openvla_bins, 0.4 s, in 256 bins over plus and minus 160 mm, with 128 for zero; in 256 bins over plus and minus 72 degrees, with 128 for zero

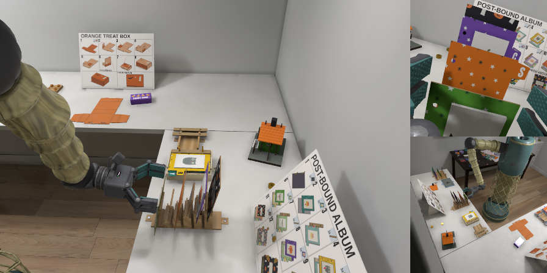R -123 144 760, 98 18 9, -5 63 -78, 112. Base. Camera 1603, -1 -78 -63

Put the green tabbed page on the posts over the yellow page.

134 129 128 128 128 128 255 128 128 128
